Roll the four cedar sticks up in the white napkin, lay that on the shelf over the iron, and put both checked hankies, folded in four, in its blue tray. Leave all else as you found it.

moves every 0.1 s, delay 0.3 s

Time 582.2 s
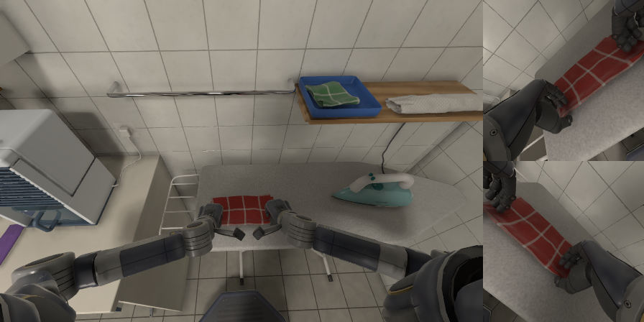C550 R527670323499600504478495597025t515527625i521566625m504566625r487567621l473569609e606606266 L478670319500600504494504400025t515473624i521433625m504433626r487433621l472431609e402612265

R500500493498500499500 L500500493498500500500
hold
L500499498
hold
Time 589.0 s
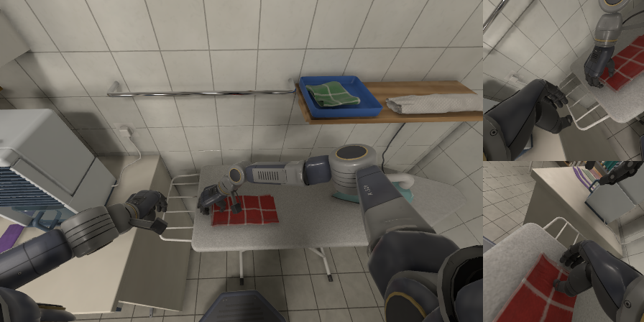C550 R474671332503600500401503488038t515520625i521573625m504573625r487574621l473576609e563584316 L439634311500600503494503400025t515473624i521433625m504433626r487433621l472431609e375575235

R503502499t500506500m500495500r500495500e499497501
R504502499t500506500i500495500m500495500r500495500l500495500
R505502499t500505500i500495500m500495500r500495500l500495500
R505502499t500505500i500494500m500495500r500495500l500495500
R505502499t500505500i500494500m500495500r500495500l500495500
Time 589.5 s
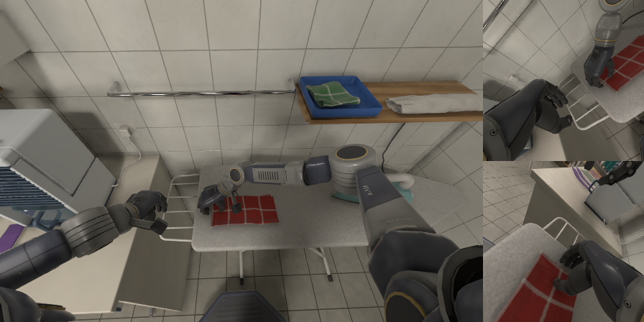C550 R474671332502600500401502488033t515523625i521572625m504570625r487571621l473573609e563584317 L439634311500600503494503400025t515473624i521433625m504433626r487433621l472431609e375575235

R506502499t500505500i500493500m500495500r500495500l500495500
R506503499t500505500i500493500m500495500r500495500l500495500
R505503499t500505500i500493500m500495500r500495500l500495500
R506503499t500505500i500491499m500495500r500495500l500495500
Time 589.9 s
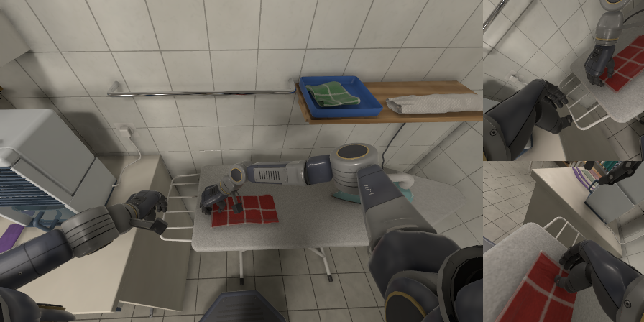C550 R474671333502600500401502488022t515529625i521569626m504564625r487565621l473567609e564583317 L439634311500600503494503400025t515473624i521433625m504433626r487433621l472431609e375575235

R506503500t500506500i500491499m500495500r500495500l500495500
R506503500t500506500i500491499m500495500r500495500l500495500
R506503499t500506499i500492499m500495499r500495500l500495500
R505502499t499507500i500493500m500494500r500495500l500495500
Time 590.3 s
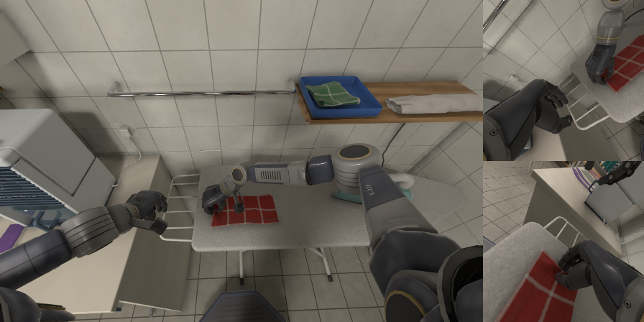C550 R475671333502600500401502488011t515535625i521563626m504558625r487559622l473560609e565583316 L439634311500600503494503400025t515473624i521433625m504433626r487433621l472431609e375575235

R504502499t499507500i500494500m500494500r500495500l500495500
R504503499i499496499m500494500r500495500l500495500
Rt500507498i499492498m500495499
Rt501514495i499489496m501494497
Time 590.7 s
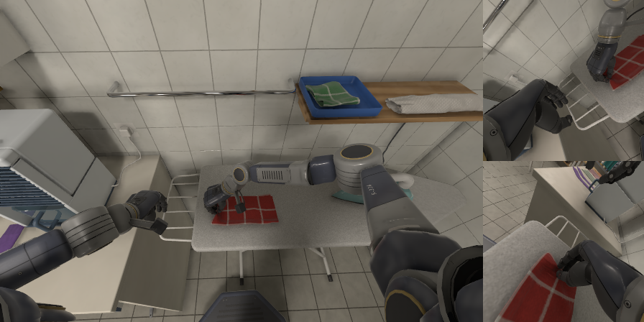C550 R477671333502600500401502488000t515540625i522555626m504553626r487552622l473554609e566583316 L439634311500600503494503400025t515473624i521433625m504433626r487433621l472431609e375575235

Rt502519493i499486495m501493496
Rt502521493
hold
hold
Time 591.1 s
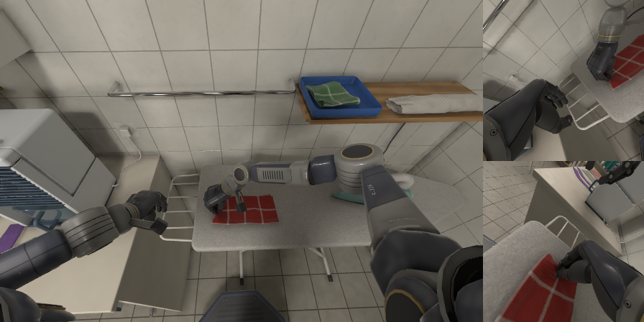C550 R477671333502600500401502488000t515541626i522553626m504551627r487547622l473549609e566583316 L439634311500600503494503400025t515473624i521433625m504433626r487433621l472431609e375575236

R503501499
R503498499
R503496499
R503494499
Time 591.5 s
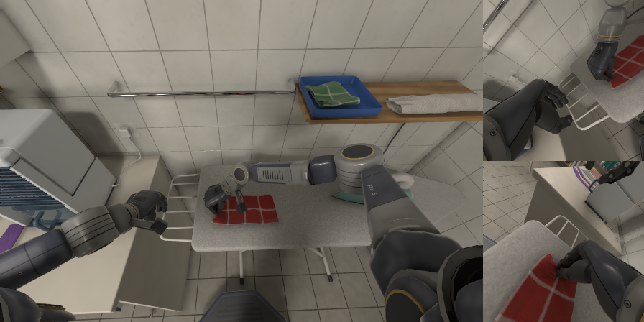C550 R477671333502600500401502488000t515542626i522553627m504550626r487547622l473549609e566583316 L439634311500600503494503400025t515473624i521433625m504433626r487433621l472431609e375575235

R503492499
R503492499
R503492499500500499500
R504491499500501497500
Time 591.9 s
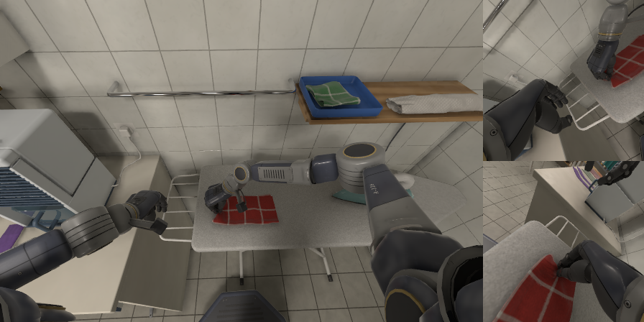C550 R478670333503600500401503488000t515542626i523553627m504550626r487547622l473549609e567582316 L439634311500600503494503400025t515473624i521433625m504433626r487433621l472431609e375575235

R505491499501501497500
R506491499501500497500e500485504
R508490499500501497500t501519493
R508490499500501497500
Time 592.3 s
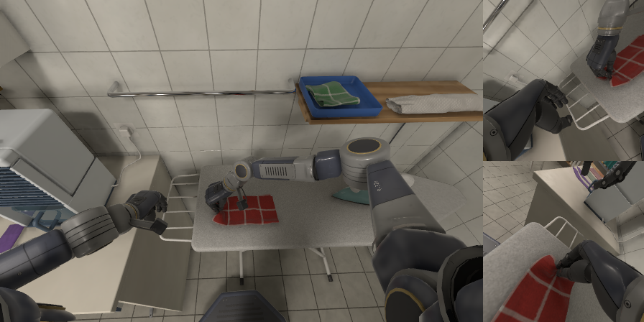C550 R479666333505600500401505489000t515542626i523553627m504550626r487547622l473549609e568579317 L439634311500600503494503400025t515473624i521433625m504433626r487433621l472431609e375575235

R506495499
R503498499
hold
hold
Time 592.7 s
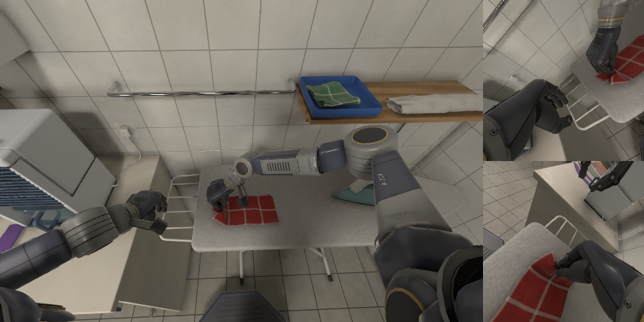C550 R482662333510600501401510490000t515542626i523553627m504550626r487547622l473549609e568572319 L439634311500600503494503400025t515473624i521433625m504433626r487433621l472431609e375575235

R499500499t501518493m501494497
R497501499500500501500t500508497i498495498m500502499r499507501l498507501
R497502498500499502500t500489500i499514502m500516501r499517501l497516502
R497502498t500478499i499521499m500521500r500529501l500527500
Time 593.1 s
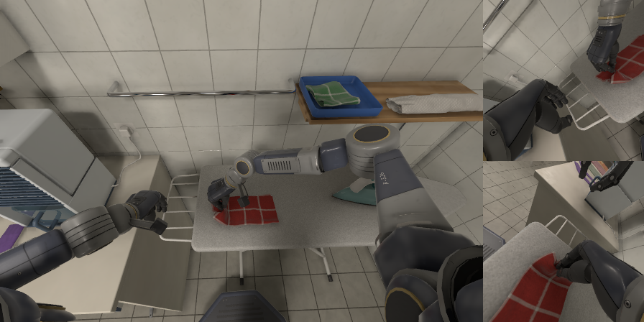C550 R482662333510599501401510490000t515542626i523553626m504550626r487547622l473549609e569572319 L439634311500600503494503400025t515473624i521433625m504433626r487433621l472431609e375575235

R498501499t500473499i499521499m500522500r500520500
R498501498500499501500t500482499i500514498r501509499
R497502498t500493499i500506499r501505499l501505499
R497501498500500502500
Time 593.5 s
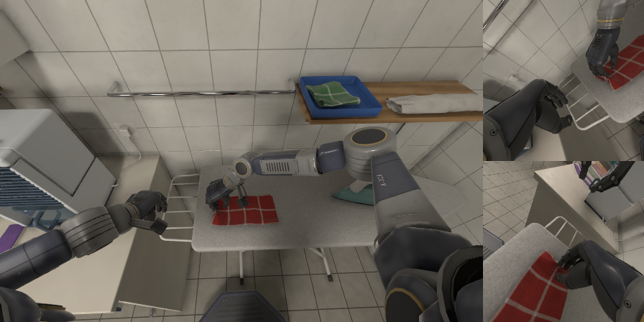C550 R481663333508600501401508489024t515529625i521567627m504567626r487570623l471570611e568574318 L439634311500600503494503400025t515473624i521433625m504433626r487433621l472431609e375575235

R497500499
R498501499l500501500
R498501498500499500500
R497501498
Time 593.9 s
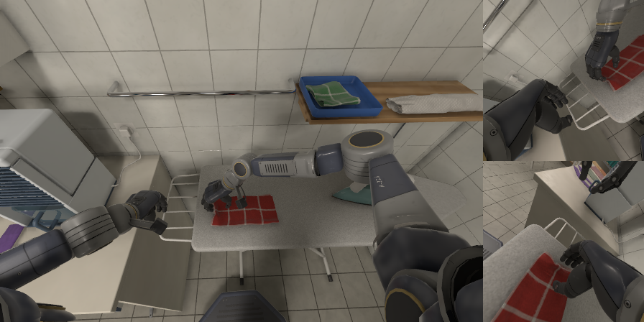C550 R479663332506600500401506488045t515517624i521577625m504577626r488577622l473579609e567575318 L439634311500600503494503400025t515473624i521433625m504433626r487433621l472431609e375575235

R497501498
R497500499500500501500
R497500499
R498501498500499501500
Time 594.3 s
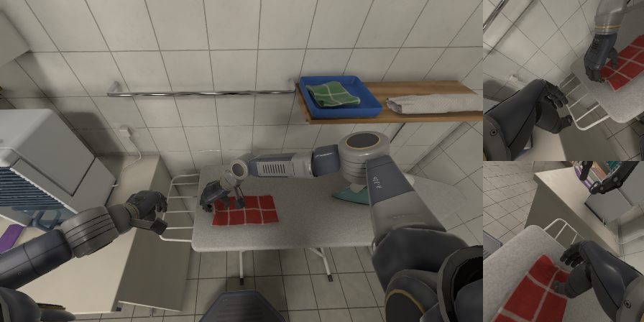C550 R477664332506600500401506487045t515517624i521577625m504577626r488578622l473580609e566576318 L439634311500600503494503400025t515473624i521433625m504433626r487433621l472431609e375575235

R498500498
R497500499
hold
hold
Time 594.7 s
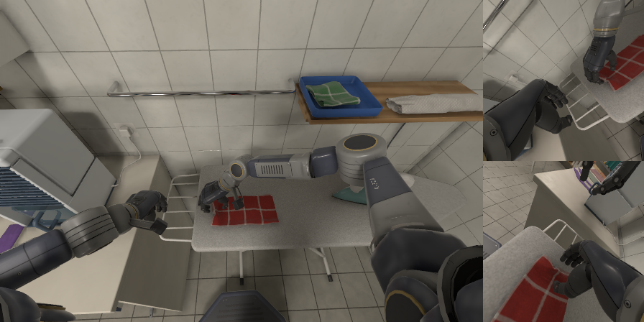C550 R476665332505600500401505486045t515517624i521577625m504577626r488578622l473580609e565578318 L439634311500600503494503400025t515473624i521433625m504433626r487433621l472431609e375575235

hold
R502505499e497501500
R503510499500500499500
R502511498
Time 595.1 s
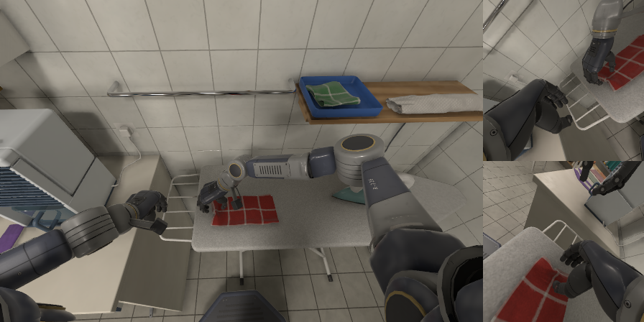C550 R475665332505600500401505486045t515517624i521577625m504577626r488578622l473580609e564578318 L439634311500600503494503400025t515473624i521433625m504433626r487433621l472431609e375575235

R501510498
R501507499501500499500
R501505499
R501504499
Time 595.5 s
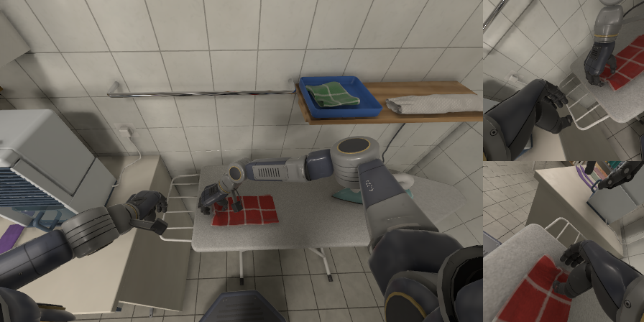C550 R475669332506600500401506486045t515517624i521577625m504577626r488578622l473580609e563580318 L439635311500600503494503400025t515473624i521433625m504433626r487433621l472431609e375575235

R502504499
Rm500501500
hold
Rm500502500
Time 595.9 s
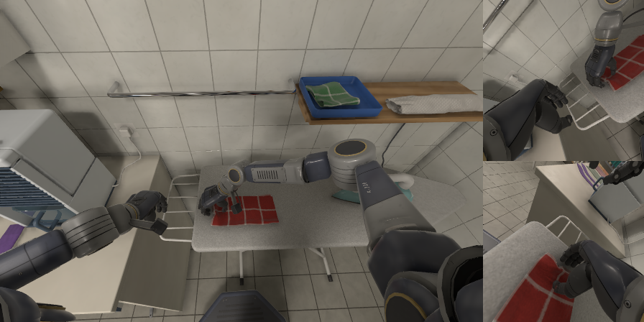C550 R475671332507600501401507486044t515517624i521576625m504576625r488578622l473580609e562581318 L439635311500600503494503400025t515473624i521433625m504433626r487433621l472431609e375575235

hold
Rt500504500i500497500m500497500r500495500l500496500
R503503499500500500500t500505500i500496500m500496500l500495500
R504503500m500496500r500494500l500495500
R506503500t500504500i500496500m500496500r500494500l500495500
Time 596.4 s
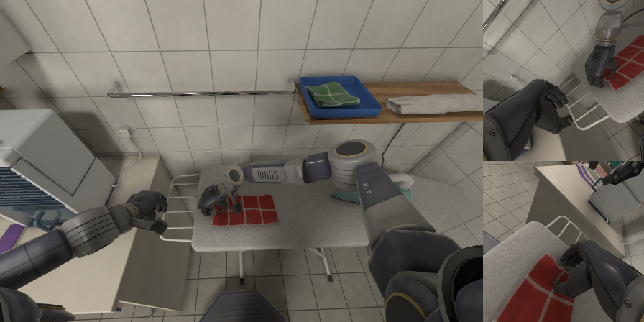C550 R475671332506600501401506487044t515517624i521576625m504576625r488578622l473579609e562582317 L439635311500600503494503400025t515473624i521433625m504433626r487433621l472431609e375575235

R506503500t500503500m500496500r500494500l500495500
R506503499t500503500m500496500r500494500l500495500
R506503499500499500500t500503500i500501500m500496500r500494500l500495500
R506503500t500503500i500501500m500496500r500494500l500495500
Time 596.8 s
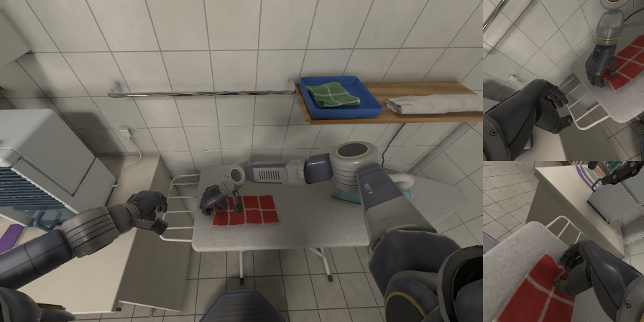C550 R476671332505600500401505487036t515522624i521576625m504571625r488570622l473573609e564582317 L439635311500600503494503400025t515473624i521433625m504433626r487433621l472431609e375575235

R506503500t500503500m500496500r500494500l500495500
R506503499t500503500i500501500m500496500r500494500l500495500
R506503499t500504500m500496500r500494500l500495500
R506503499500500500500i500500501m500496500r500494499l500495500
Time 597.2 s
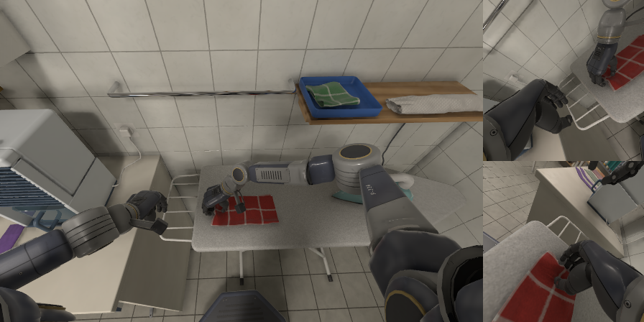C550 R477671332504600500401504486031t515526624i521578625m504566625r488562622l473566609e565583316 L439635311500600503494503400025t515473624i521433625m504433626r487433621l472431609e375575235

R506503499t499504500m500496500r500494499l500495500
R506503499t499503500i500499500m500495500r500494500l500495500
R505503499t500504500i500500499m500495500l500495500
R505503499t500504500i500500499m500495500r500495500l500495500
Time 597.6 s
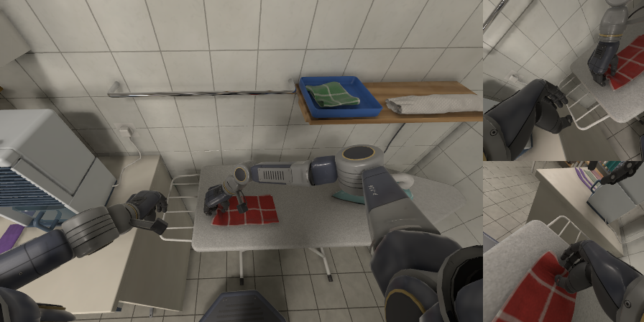C550 R478671333503600500401503486027t516530624i521582626m504561625r488555622l473560609e567584316 L439635311500600503494503400025t515473624i521433625m504433626r487433621l472431609e375575235

R506502499501500499500t500504500m500495500l500495500
R505502499t500504500m500495500l500495500
Rt500504500i500499501m500495500l500496500
Rt500504500m500495500
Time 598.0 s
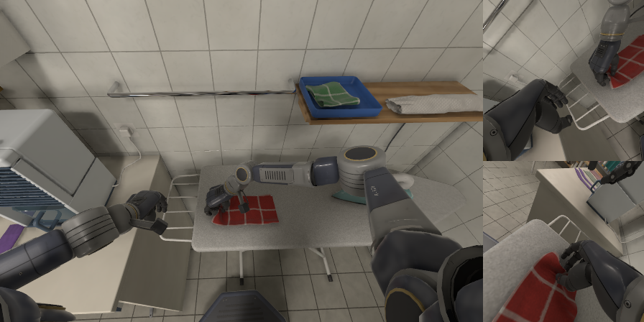C550 R479671333503600500401503486021t515534624i521585625m504555625r488548622l473554609e568584316 L439635311500600503494503400025t515473624i521433625m504433626r487433621l472431609e375575235

Rt500505500m500494500
Rt500505500
Rt500506500i499500500m501498499
Rt500507499m501498499r500502500l500501500
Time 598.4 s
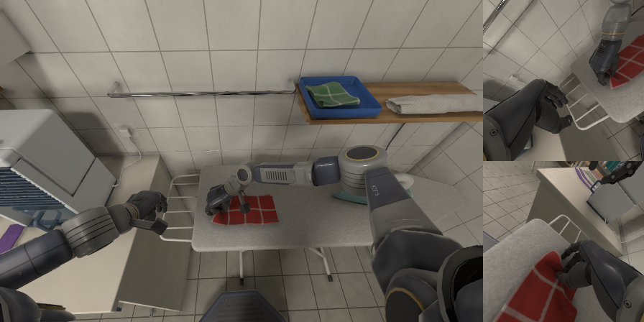C550 R479671333503600501401503486015t515537625i521585625m504551626r488547622l473549609e568584316 L439635311500600503494503400025t515473624i521433625m504433626r487433621l472431609e375575235

Rt501511496i500496500m501495498r500513500l500513500
Rt501517493i500492499m500493497
R502501499t502521491i500490499m501491496
R503499499t501519492m501491496
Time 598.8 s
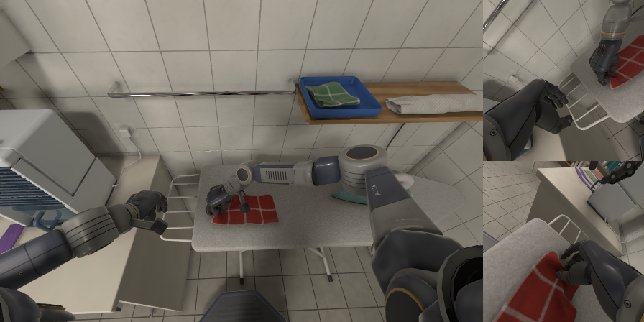C550 R480671333503600501401503487013t515539626i520584626m504550626r488548621l473550609e568584316 L439635311500600503494503400025t515473624i521433625m504433626r487433621l472431609e375575235

R503496499i500496500r500499500l500500499
R502493499t498507497i500497500l500499500e501494502
R502492499t497504499e501494502
R502492499l500499500e501495502
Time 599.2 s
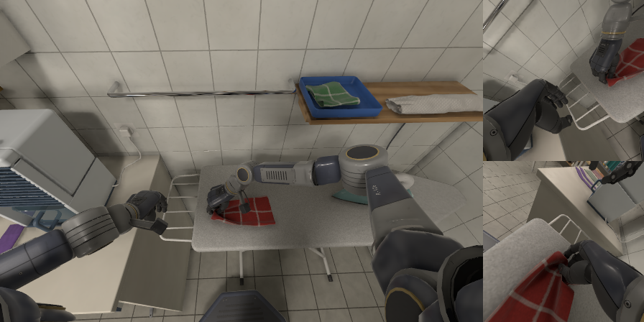C550 R480671333504600501401504486000t520556619i521575625m504546625r488560622l473562609e568583316 L439635311500600503494503400025t515473624i521433625m504433626r487433621l472431609e375575235

R502492499e501493502
R503492499500501498500t497504499i500498500r500499500l500499500e500490503
R505491500500502497500e499488504
R506491499500501497500l500499500
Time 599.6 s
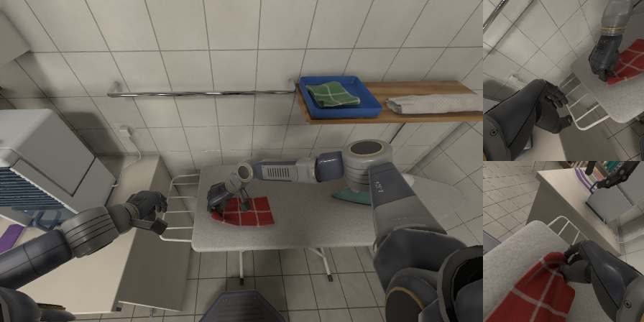C550 R481668333504600501401504487000t520558619i521573625m504544624r488558621l473560609e569580316 L439634311500600503494503400025t515473624i521433625m504433626r487433621l472431609e375575235

R507490499500501497500t497504498i500497499r500499500
R508490499500502497500l500499500
R506493499
hold
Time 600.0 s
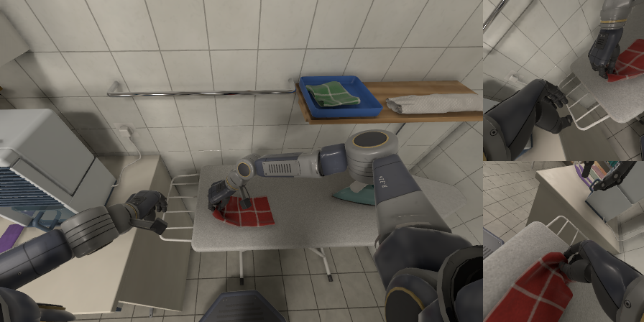C550 R483664333508600501401508488000t520559619i521573625m504544624r488557621l473559609e569575318 L439634311500600503494503400025t515473624i521433625m504433626r487433621l472431609e375575235

hold
hold
hold
hold
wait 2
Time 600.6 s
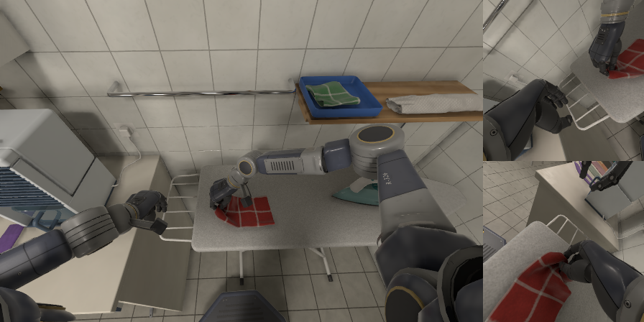C550 R484662333510600500401510490000t520559619i521573625m504544624r488557621l473559609e570572318 L439634311500600503494503400025t515473624i521433625m504433626r487433621l472431609e375575235

R506493499500500502500
R512487499500500505500
R516486500500500506500
R516488500500500506500
R516490500499500506500
R516492500499500506500e522507488
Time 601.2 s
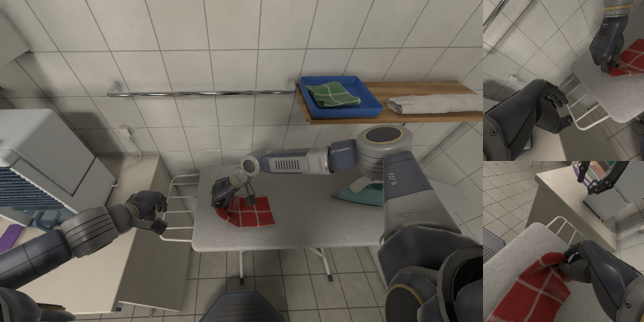C550 R487659333506600500401506490000t520559619i521573625m504544624r488557621l473559609e575572317 L439634311500600503494503400025t515473624i521433625m504433626r487433621l472431609e375575235

R515493500500500506500
R515494500500500506500
R516495499499500506500
R517495500499500506500
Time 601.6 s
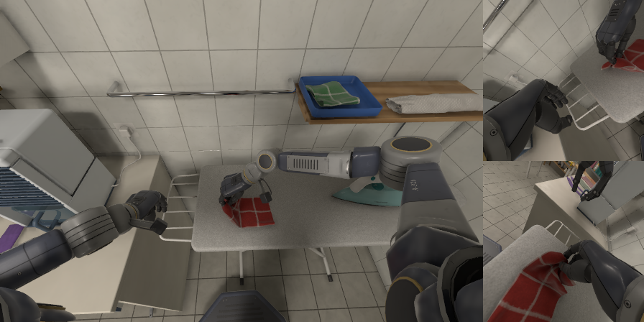C550 R493654333497600500401497490000t520559619i521573625m504544624r488557621l473559609e586574312 L439634311500600503494503400025t515473624i521433625m504433626r487433621l472431609e374575235

R517497499499500506500
R517498499499500506500e514511484
R517500500500500505500
R517502500500500505500
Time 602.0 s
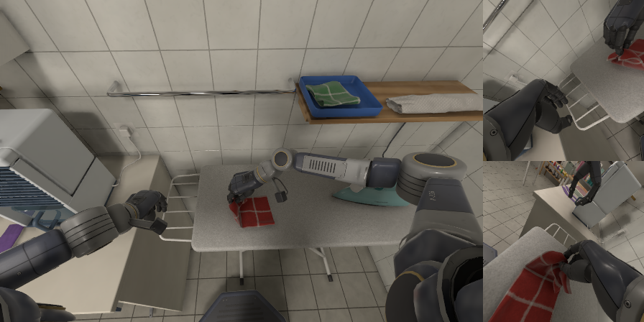C550 R499652334487599499401487490000t520559619i521573625m504544624r488557621l473559609e595579305 L439634311500600503494503400025t515473624i521433625m504433626r487433621l472431609e374574235

R517504500499500505500
R517505500499500505500
R516506500499500505500
R516507500500500505500
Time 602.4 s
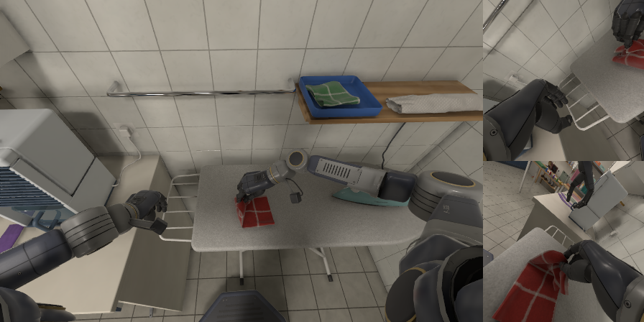C550 R506652334479598498403479490000t520559619i521573625m504544624r488557621l473559609e601584297 L439634311500600503494503400025t515473624i521433625m504433626r487433621l472431609e374575235

R514508500e503507491
R513509500e502502495
R513509500e501503496
R512511499e500505496
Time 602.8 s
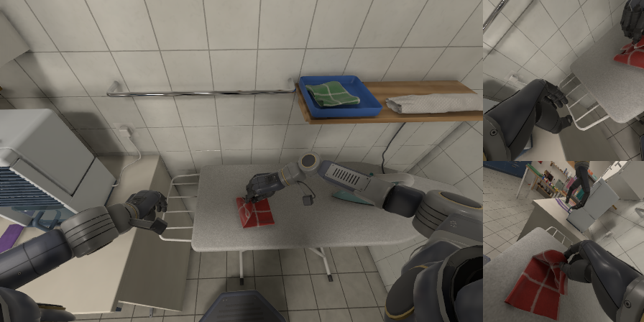C550 R513655334471596497405471490000t520559619i521573625m504544624r488557621l473559609e604591289 L439634311500600503494503400025t515473624i521433625m504433626r487433621l472431609e374574235

R510512499
R509511500
R506507499
hold
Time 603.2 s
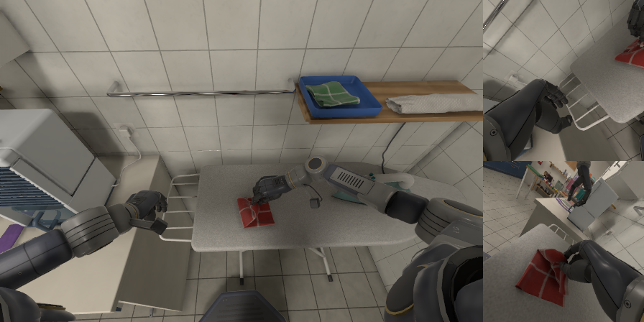C550 R519659335471596497405470490000t520559619i521573625m504544624r488557621l473559609e605593287 L439634311500600503494503400025t515473624i521433625m504433626r487433621l472431609e374575235

hold
hold
R501503499500500499500
R502506499500500497500
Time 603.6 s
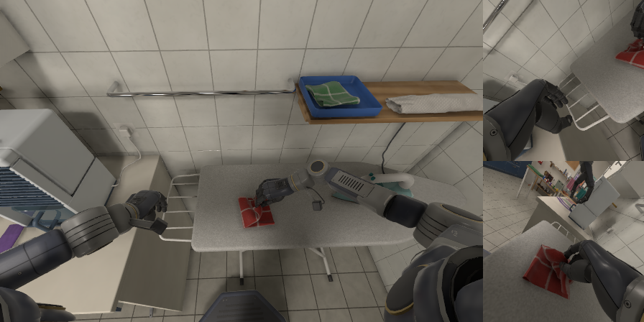C550 R521663335471596497405471490000t520559619i521573625m504544624r488557621l473559609e605595285 L439634311500600503494503400025t515473624i521433625m504433626r487433621l472431609e374575235

R503508498500500496500
R503509498501500496500
R503509498501500496500
R502507498500500497500
R502504498500500498500
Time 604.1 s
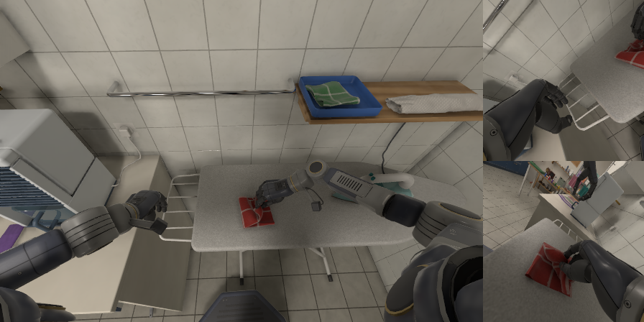C550 R522665335474597497404474490000t520559619i521573625m504544624r488557621l473559609e604594286 L439634311500600503494503400025t515473624i521433625m504433626r487433621l472431609e374575235

hold
hold
hold
Rt497501499m500500499r500501500l500501500
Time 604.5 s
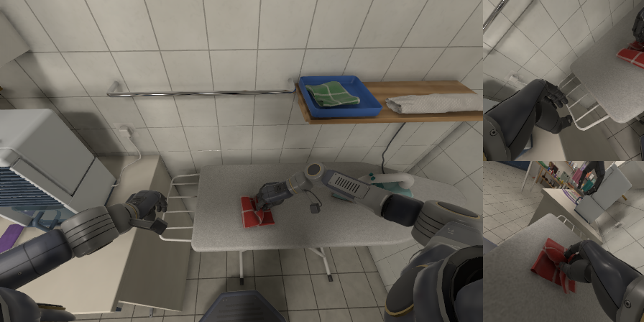C550 R523668334479598498403479490000t520559619i521573625m504544624r488557621l473559609e604594287 L439634311500600503494503400025t515473624i521433625m504433626r487433621l472431609e374575235

R500500499500500499500t496488503i500496500m500509501r500505500l499505500
Rt496473505i500494500m500515501r500510500l500508500
R501500499500500499500t496469505i500495501m500518502r500510500l500508500
R504500499501500498500t496472503m500517501l500507500
R506500498501500498500t498487500l500504500e503493502
R507500498500500498500t500496500m500505500e503493502
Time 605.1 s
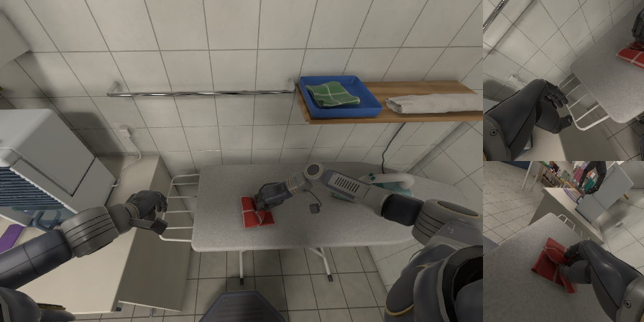C550 R523669334480598498403480490000t518550621i521570625m504551624r488561621l472563609e604594287 L439634311500600503494503400025t515473624i521433625m504433626r487433621l472431609e374575235

R507500498500500498500t500501500
R507500497500500498500
R507500497500500497500i501499499
R509500497t500501500
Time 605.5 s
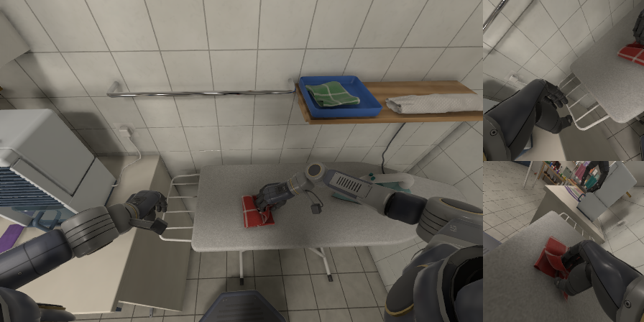C550 R526669334483598498402483490028t515525624i521568626m504567625r488568621l473570609e605592288 L439634311500600503494503400025t515473624i521433625m504433626r487433621l472431609e374575235

R511500497501500498500
R511500496
R511499496500500499500
R512499497500500498500
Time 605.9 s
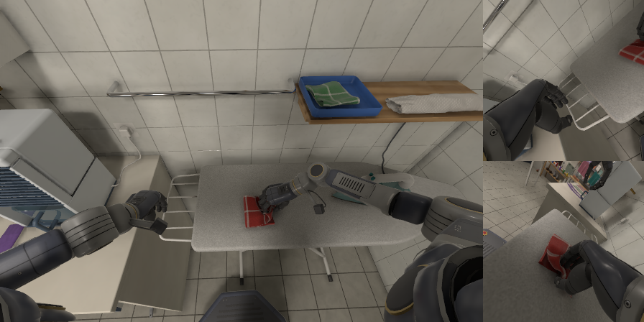C550 R529669333486599498401486490026t515526624i521567625m504567625r488568621l473570609e607590287 L439634311500600503494503400025t515473624i521433625m504433626r487433621l472431609e374575235

R512498497
R514490498500500497500e507487499
R515481500500500496500e509479502
R510478500500500497500
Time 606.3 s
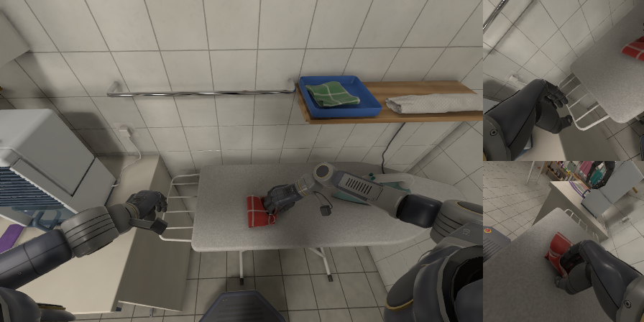C550 R534669332489599499401489490026t515526624i522567625m504567625r488568621l473570609e609589284 L439634311500600503494503400025t515473624i521433625m504433626r487433621l472431609e374575235

R505479499500500498500
R503480499500500497500
R502481499
R501488500
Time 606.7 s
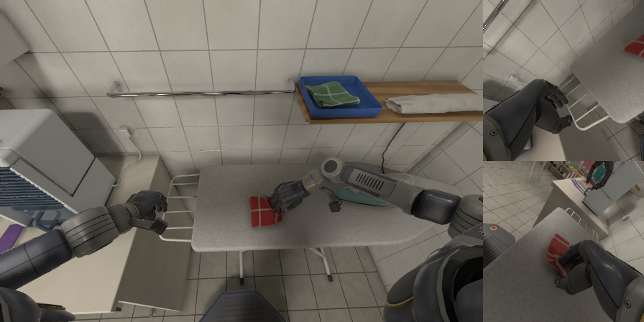C550 R540663332493600499401493490026t515526624i522567625m504567625r488568621l473570609e613582284 L439634311500600503494503400025t515473624i521433625m504433626r487433621l472431609e374575235

hold
hold
hold
hold
